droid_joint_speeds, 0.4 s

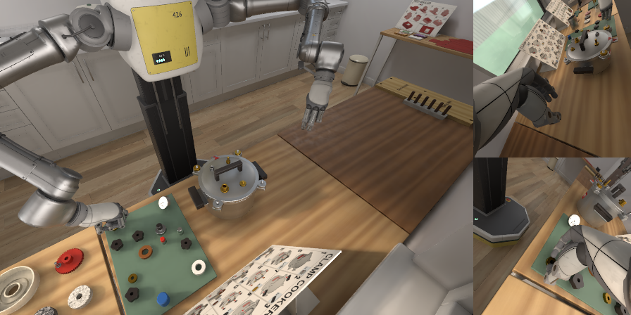R joints 26 81 -57 106 107 -48 -75, 437 -442 16, -1 -11 -99, 3 99 -11, 7, tips 17 35 123, 19 68 123, 7 47 77, -11 44 69. L joints 71 80 -82 118 89 -35 -2, 603 269 232, 0 0 -100, -57 82 0, 32, tips 15 -27 135, 26 -74 136, 7 -75 136, -11 -43 71. Torso joints 802. Base. Camera 956 -342 703, -55 44 -71, 61 79 2

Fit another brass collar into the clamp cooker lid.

[0.11, 0.04, 0.02, 0.19, -0.09, -0.03, 0.30, 1.00, 0.000, 0.005, -0.001, 0.001, -0.004, 0.000, 0.000, 0.000, -0.005, 0.000, 0.003, -0.004, 0.00, 0.00, 0.00, 0.00, 0.00, 0.00, 0.00, 0.70, 0.000, 0.000, 0.000, 0.000, 0.000, 0.000, 0.000, 0.000, 0.000, 0.000, 0.000, 0.000, 0.000, 0.000, 0.000, 0.000]
